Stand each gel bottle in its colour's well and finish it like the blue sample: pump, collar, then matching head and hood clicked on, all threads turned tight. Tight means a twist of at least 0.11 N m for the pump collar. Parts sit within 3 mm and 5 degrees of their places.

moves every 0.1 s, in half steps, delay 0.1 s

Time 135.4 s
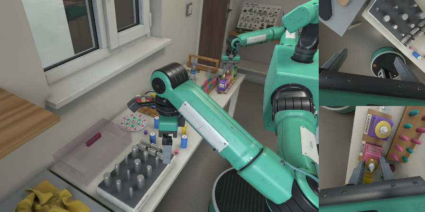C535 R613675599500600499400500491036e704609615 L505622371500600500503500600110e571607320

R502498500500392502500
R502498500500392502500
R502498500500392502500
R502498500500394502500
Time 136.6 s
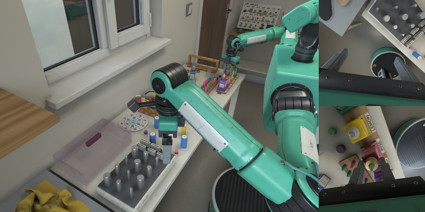C535 R613675598500600500581500441036e705609615 L505622371500600500503500600110e571607320

R502498500500400500500
R502500500500438502500
hold
R502498500500496500500
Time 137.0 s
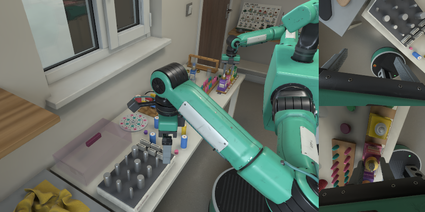C535 R613675598499600500599501485036e705609615 L505622371500600500503500600110e571607320

hold
hold
R502500500500502500464
hold
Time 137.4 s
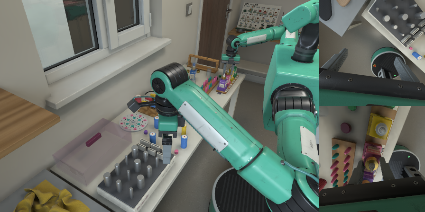C535 R613675598500600500599500486030e705609615 L505622371500600500503500600110e571607320

R502498500500500500500
hold
R502498500500506500500
R502498500500544500500
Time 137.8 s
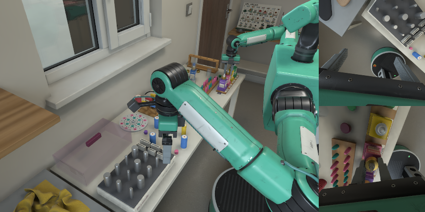C535 R613675599500600500599500484027e705609615 L505622371500600500503500600110e571607320

R502498500500586500500
R502498500500604498500e498508502
R502500500498606498500
R502500500498606498500
